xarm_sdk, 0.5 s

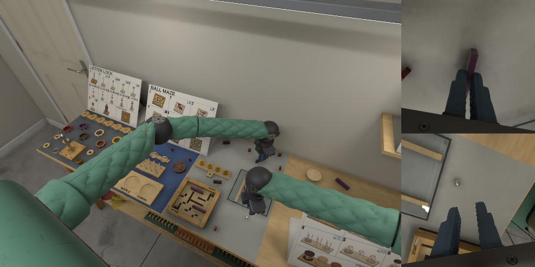R 568 -175 143, 0 0 -100, -82 -57 0, 21. L 916 -127 28, 0 0 -100, -61 -80 0, 7. Base. Camera 148 -209 989, 59 34 -73, 47 -88 -4
right.set_servo_cartesian([568.3, -175.0, 142.5, 180.0, 0.0, -55.4])
right.set_gripper_position(160)
left.set_servo_cartesian([915.7, -126.7, 28.3, -179.9, 0.2, -37.3])
left.set_gripper_position(52)
base.move(0.0, 0.0, 0.0)

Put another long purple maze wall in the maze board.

right.set_servo_cartesian([568.4, -175.1, 142.4, 180.0, 0.0, -55.4])
left.set_servo_cartesian([905.3, -118.9, 88.3, -179.9, 0.2, -36.3])
left.set_gripper_position(0)
